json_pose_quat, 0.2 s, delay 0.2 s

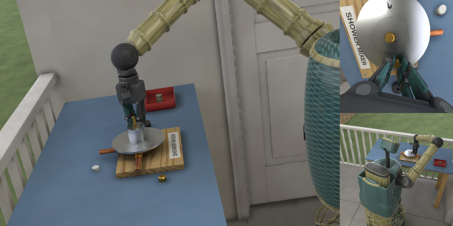R 729 -8 83, 0 1 -100, 99 -10 0, 16. Base. Camera 163 1272 702, 30 -87 -39, -95 -27 -15
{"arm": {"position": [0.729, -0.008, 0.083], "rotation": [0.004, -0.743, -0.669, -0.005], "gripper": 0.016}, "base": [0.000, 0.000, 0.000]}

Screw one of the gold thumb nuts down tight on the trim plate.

{"arm": {"position": [0.729, -0.008, 0.084], "rotation": [0.001, -0.767, -0.642, -0.002], "gripper": 0.000}}
